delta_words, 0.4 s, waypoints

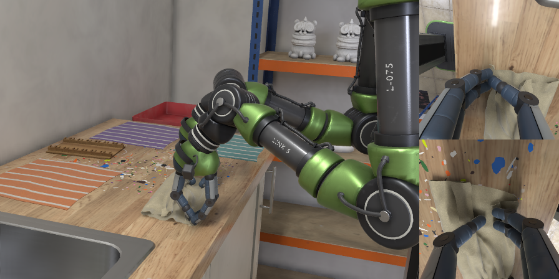R -9 403 1092, 3 100 -2, 98 -3 -19, 9, tips 0 -14 145, 12 13 146, -12 13 146. L -10 403 891, 2 100 0, -97 2 26, 0, tips 0 6 145, 12 -3 147, -12 -3 147. Base. Camera 1330, 1 27 96, 100 -5 0

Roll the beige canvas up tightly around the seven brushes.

R right 6 near 2 tipaway 0 open 44t500473500i500519500m500517500 L right 0 open 1t500483491i500514493m500513493 B500500500
